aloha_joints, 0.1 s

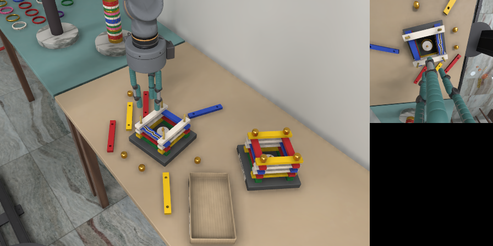R joints 2 0 55 96 -8 33 38, 618 -20 132, 1 0 -100, -75 -66 -1, 43. Torso joints 862. Camera 256 -592 760, 45 51 -73, 78 -63 4
[0.039, -0.004, 0.964, 1.674, -0.146, 0.575, 0.672, 0.34, 0.862]

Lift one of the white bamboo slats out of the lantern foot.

[0.037, -0.002, 0.998, 1.661, -0.140, 0.551, 0.677, 0.34, 0.862]
